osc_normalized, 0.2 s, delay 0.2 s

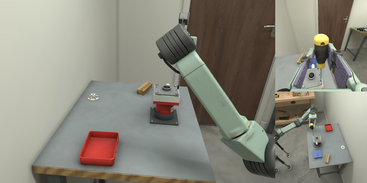R 721 -191 302, -35 -91 -23, -93 36 1, 32. Base. Camera 942 513 473, -10 -90 -43, -100 9 4

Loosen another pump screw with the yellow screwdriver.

[0.002, -0.010, -0.039, -0.008, -0.007, 0.014, 1.00, 0.000, 0.000, 0.000]
